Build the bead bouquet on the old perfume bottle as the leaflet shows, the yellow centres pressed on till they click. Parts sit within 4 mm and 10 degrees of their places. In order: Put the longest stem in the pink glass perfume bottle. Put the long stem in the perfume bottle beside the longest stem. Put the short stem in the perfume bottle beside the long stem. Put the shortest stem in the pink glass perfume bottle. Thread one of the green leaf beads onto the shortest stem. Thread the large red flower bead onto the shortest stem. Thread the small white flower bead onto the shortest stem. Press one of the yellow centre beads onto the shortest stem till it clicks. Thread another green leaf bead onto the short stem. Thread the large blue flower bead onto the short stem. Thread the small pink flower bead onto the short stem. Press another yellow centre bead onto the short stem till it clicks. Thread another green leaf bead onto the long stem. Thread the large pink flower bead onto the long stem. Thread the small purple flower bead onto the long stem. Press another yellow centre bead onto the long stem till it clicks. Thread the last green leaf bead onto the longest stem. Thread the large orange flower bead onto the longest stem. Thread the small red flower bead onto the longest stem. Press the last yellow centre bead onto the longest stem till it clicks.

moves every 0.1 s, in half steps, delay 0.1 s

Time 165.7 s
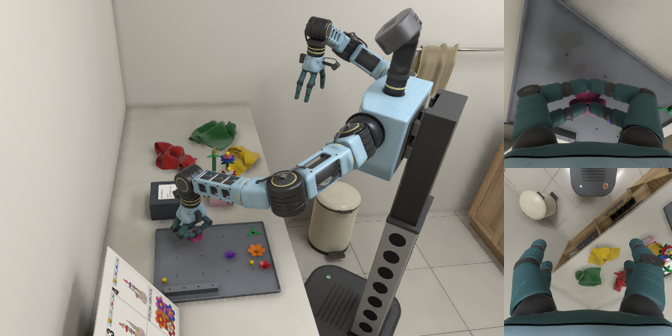C536 R564666602500600500447500415112t519434631i519566631m481566631r481434631e604645657 L468738498499600500578501562000t519506608i519494608m481491608r481508608e532666459

L479416597500512500500m500506496
L481418598500512500500
L481418598500512500500
L481418601500512500500
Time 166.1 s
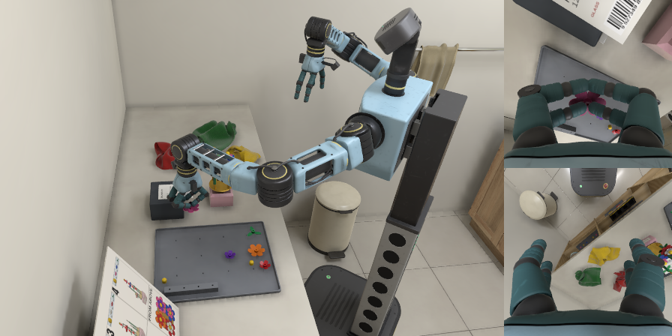C536 R563666602500600500447500415112t519434631i519566631m481566631r481434631e604645657 L464723515500600500583500556000t519506608i519494608m481491608r481508609e525666469

L481418601500512500500
L486420602500512500500
L495422603500512500500
L510422602500512500500
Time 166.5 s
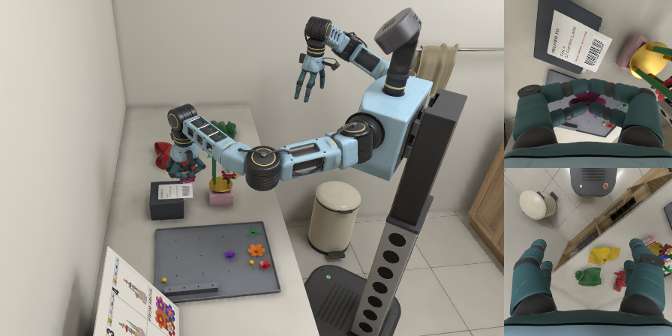C536 R563666602500600500447500415112t519434631i519566631m481566631r481434631e604645657 L460709534500600500587500549000t519506608i519494608m481491608r481508609e518664484

L527424599499512502500
L551434596499512502500
L570448589502512501500
L579470572
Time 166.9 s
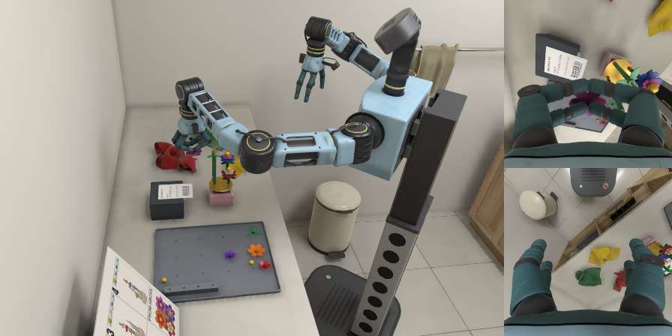C536 R563666602500600500447500415112t519434631i519566631m481566631r481434631e604645657 L467697551500600500590500543000t519506608i519494608m481491608r481508609e516660494

L579490554500506500500
L564506534
L545510519
L524508507
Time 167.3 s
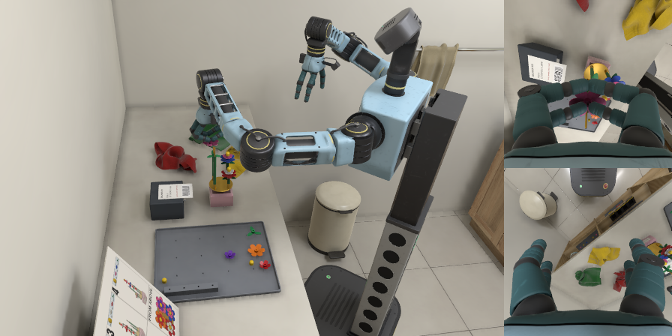C536 R564666602500600500447500415112t519434631i519566631m481566631r481434631e604645657 L479697559499600499592501540000t519506608i519494608m481491608r481509609e516661495

hold
hold
L503500499
hold
L503500499500498500500
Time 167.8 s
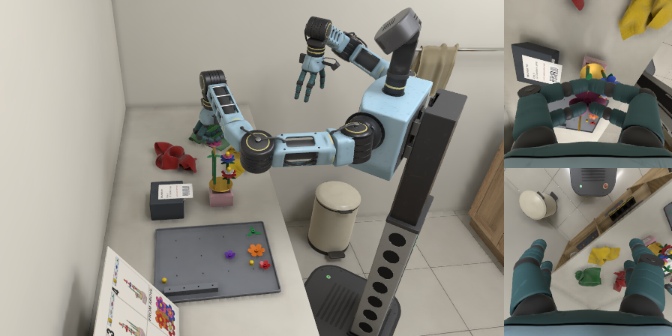C536 R563666602500600500447500415112t519434631i519566631m481566631r481434631e604645657 L480697559500600500592500540000t519506608i519494608m481491608r481509609e516661494

L501502498500486500500
L497504498500472500500
L495506497500462500500
L495508497500460500500
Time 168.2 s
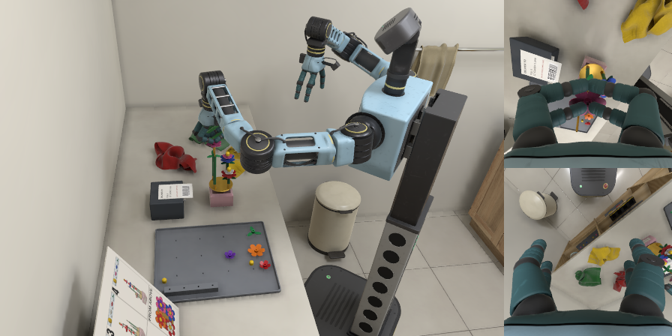C536 R563666602500600500447500415112t519434631i519566631m481566631r481434631e604645657 L479698559500600500585500553000t519506608i519494608m481491608r481509609e516662494

L498510496502472501500
L501510498
L503510499
L503512499
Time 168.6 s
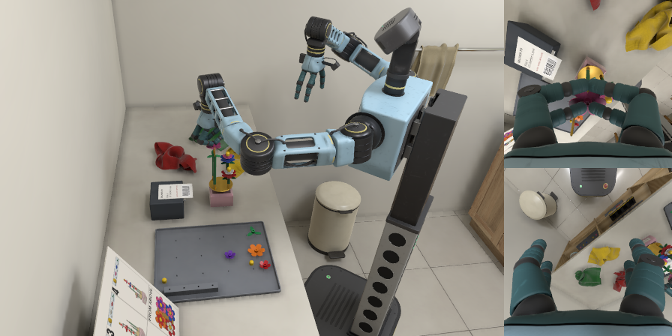C536 R563666602500600500447500415112t519434631i519566631m481566631r481434631e604645657 L479700559500600500578500563000t519506608i519494608m481491608r481509609e516663494

L503512499
L503512499
L503512499
L504512501
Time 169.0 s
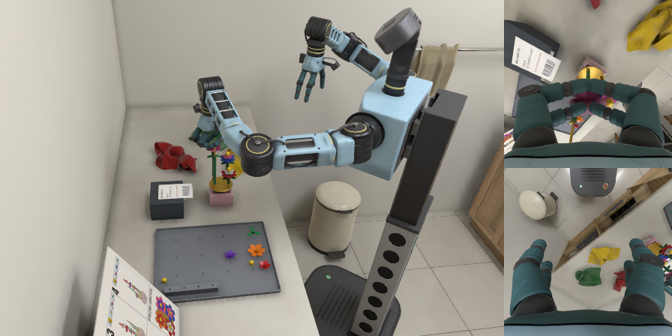C536 R563666602500600500447500415112t519434631i519566631m481566631r481434631e604645657 L478703558500600500578500563000t519506608i519494608m481491608r481509609e516664493

L504512501
L504512501
L503514499
L503512499
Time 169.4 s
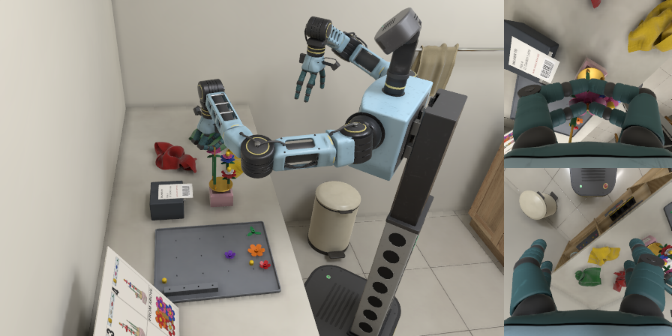C536 R563666602500600500447500415112t519434631i519566631m481566631r481434631e604645657 L479705558500600500578500563000t519506608i519494608m481491608r481509609e516665493

hold
hold
hold
hold
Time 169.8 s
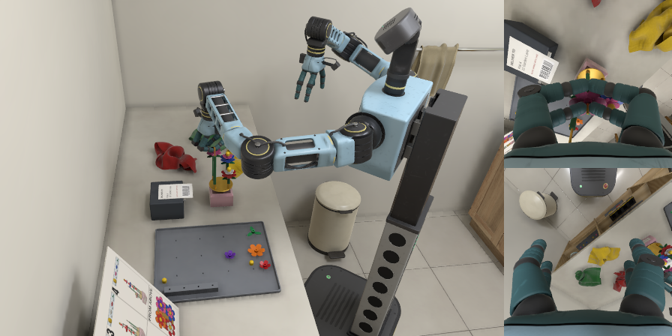C536 R564666602500600500447500415112t519434631i519566631m481566631r481434631e604645657 L479706558500600500578500563000t519506608i519494608m481491608r481509608e516665493

hold
hold
hold
hold
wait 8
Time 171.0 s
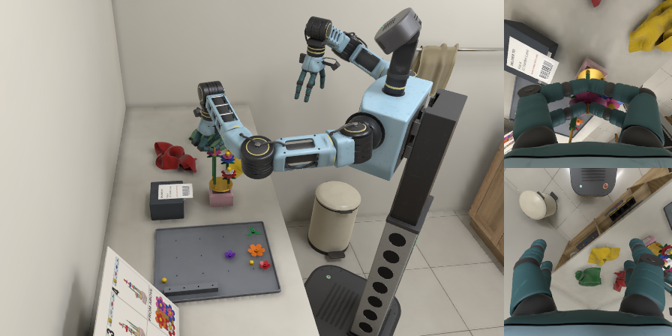C536 R563666602500600500447500415112t519434631i519566631m481566631r481434631e604645657 L479706558500600500578500563000t519506608i519494608m481491608r481508608e516665493

hold
Li500504497m500505497r500495497
L502496501t500501500i500500499m500502499r500499499
L502486501t500506501i500494501m500497500r500503500
L503472499t500507501i500493501m500495501r500505501
L502454494i500494501m500495501r500505501
L502440482
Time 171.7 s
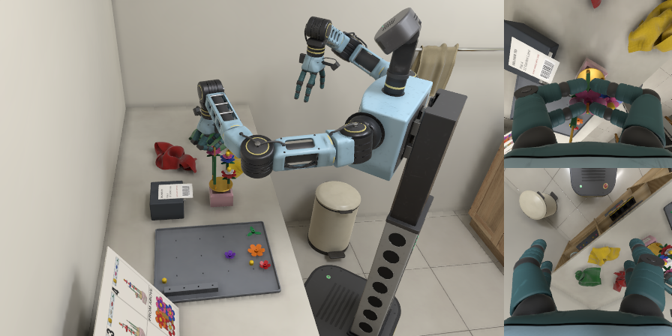C536 R563666602500600500447500415112t519434631i519566631m481566631r481434631e604645657 L478703558500600500578500563007t519512609i519489608m481488609r481511608e516663493

L501432460m500499500
Re500502500 L500434432498502499500e508462457
L502450409e518466432
L505472394498504499500e527476419
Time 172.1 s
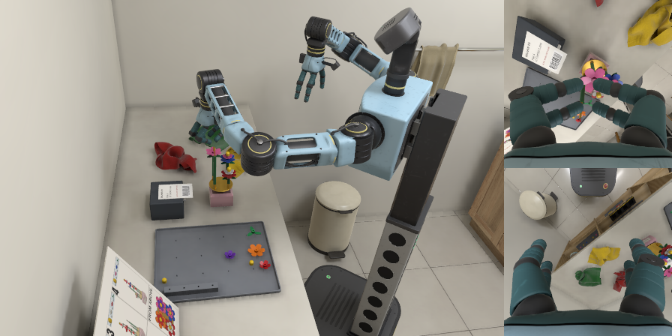C536 R563666602500600500447500415112t519434631i519566631m481566631r481434631e604645657 L478692550499600500578500562010t519513609i519487609m481486609r481514609e518658485

L514506388500504500500
L519534387500506500500
L528560393
L529576401498504499500
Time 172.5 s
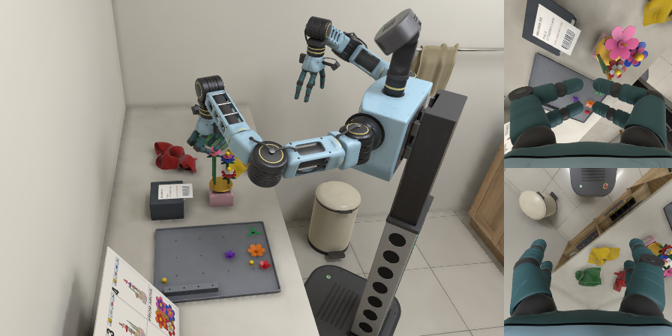C536 R563666602500600500447500415112t519434631i519566631m481566631r481434631e604645657 L480694531499600501580501560010t519513609i519487609m481486609r481514609e526658468

L532586411498504499500
L532592418499506497500
L534594422
L533596423498504499500
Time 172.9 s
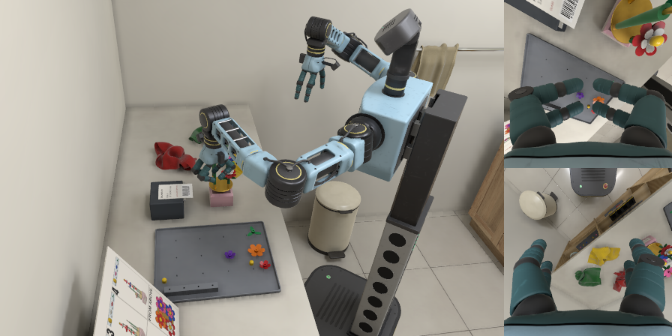C536 R563666602500600500447500415112t519434631i519566631m481566631r481434631e604645657 L485710514500600500582500557010t519513609i519487609m481486609r481514609e536659454

L535596425500504500500
L535596425500506500500
L535596425500506500500
L534594426
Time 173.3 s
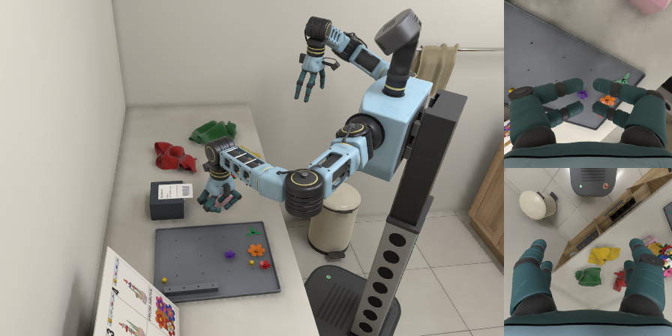C536 R563666602500600500447500415112t519434631i519566631m481566631r481434631e604645657 L491728500500600500584500555010t519513609i519487609m481486609r481514609e546658447

L531586434500504500500
L527574443
L519552458
L514532473
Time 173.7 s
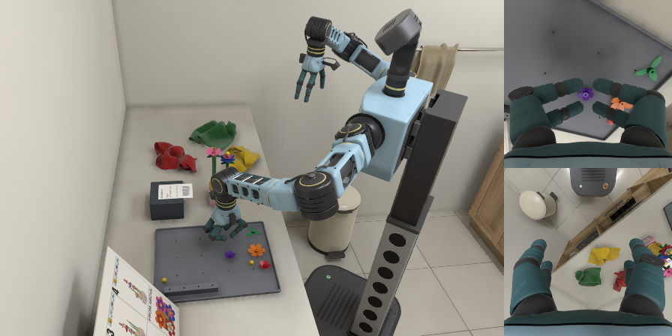C536 R563666602500600500447500415112t519434631i519566631m481566631r481434631e604645657 L496743489500600500585500553010t519513609i519487609m481486609r481514609e550656444

L509516487
hold
hold
hold
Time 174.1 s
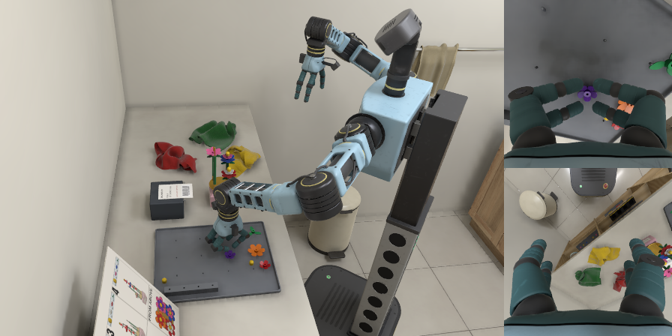C536 R563666602500600500447500415112t519434631i519566631m481566631r481434631e604645657 L497746486500600500585500553010t519513609i519487609m481486609r481514609e551656444

L502516501
L502532501
L502538501500498500500
L500530500
